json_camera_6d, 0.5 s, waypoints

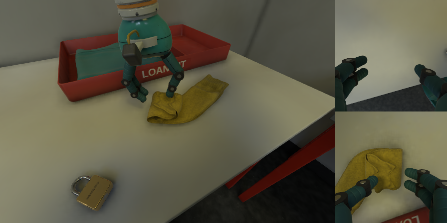R -26 -44 311, 11 70 71, -99 3 12, 43, tips 0 -31 145, 12 30 146, -12 30 147. L -371 28 56, -2 57 82, 99 -11 10, 78, tips 0 48 146, 12 -47 147, -12 -47 147. Base. Head -40 45. Camera 1047, 0 -71 -71
{"right": {"position": [-0.026, -0.044, 0.311], "rotation": [-0.058, 0.714, -0.698, -0.992, 0.035, 0.118], "gripper": 0.043, "thumb": [0.000, -0.031, 0.145], "index": [0.012, 0.030, 0.146], "middle": [-0.012, 0.030, 0.147]}, "left": {"position": [-0.371, 0.028, 0.056], "rotation": [-0.146, -0.814, 0.562, 0.989, -0.111, 0.097], "gripper": 0.078, "thumb": [0.000, 0.048, 0.146], "index": [0.012, -0.047, 0.147], "middle": [-0.012, -0.047, 0.147]}, "base": [0.000, 0.000, 0.000], "head": [-0.699, 0.786]}

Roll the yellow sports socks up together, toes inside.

{"right": {"position": [0.002, -0.046, 0.307], "rotation": [-0.058, 0.710, -0.702, -0.998, -0.016, 0.067], "gripper": 0.042, "thumb": [0.000, -0.030, 0.146], "index": [0.012, 0.031, 0.146], "middle": [-0.012, 0.029, 0.147]}, "left": {"position": [-0.371, 0.028, 0.056], "rotation": [-0.146, -0.814, 0.563, 0.989, -0.110, 0.098], "gripper": 0.078, "thumb": [0.000, 0.048, 0.146], "index": [0.012, -0.047, 0.147], "middle": [-0.012, -0.047, 0.147]}, "base": [0.000, 0.000, 0.000], "head": [-0.699, 0.785]}
